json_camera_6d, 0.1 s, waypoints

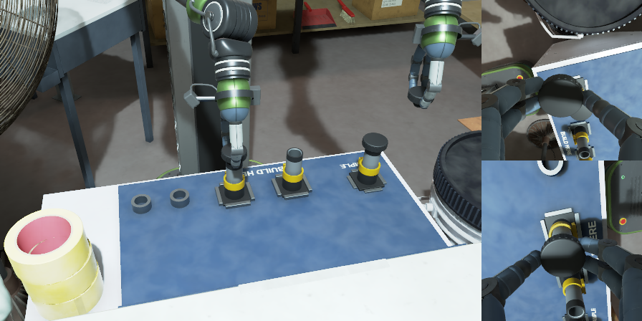R -13 -19 890, 0 78 63, -11 -62 77, 40, tips 0 -29 145, 12 28 146, -12 28 146. L 348 -130 909, 0 78 62, -11 62 -78, 40, tips 0 29 145, 12 -27 146, -12 -28 146. Base. Camera 663, 0 -78 -63
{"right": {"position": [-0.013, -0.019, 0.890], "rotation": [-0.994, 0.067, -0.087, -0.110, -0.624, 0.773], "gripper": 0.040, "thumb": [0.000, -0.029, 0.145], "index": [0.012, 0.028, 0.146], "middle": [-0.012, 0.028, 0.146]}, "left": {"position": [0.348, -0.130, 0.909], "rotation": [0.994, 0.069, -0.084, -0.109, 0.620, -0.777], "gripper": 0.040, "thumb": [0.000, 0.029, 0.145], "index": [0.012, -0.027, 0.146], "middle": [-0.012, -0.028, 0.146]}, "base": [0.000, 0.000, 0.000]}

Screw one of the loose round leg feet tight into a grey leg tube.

{"right": {"position": [-0.013, -0.018, 0.891], "rotation": [-0.968, -0.161, 0.195, 0.253, -0.605, 0.755], "gripper": 0.025, "thumb": [0.000, -0.018, 0.143], "index": [0.012, 0.019, 0.145], "middle": [-0.012, 0.020, 0.145]}, "left": {"position": [0.348, -0.130, 0.909], "rotation": [0.994, 0.073, -0.079, -0.108, 0.625, -0.773], "gripper": 0.025, "thumb": [0.000, 0.018, 0.142], "index": [0.012, -0.019, 0.144], "middle": [-0.012, -0.020, 0.145]}, "base": [0.000, 0.000, 0.000]}
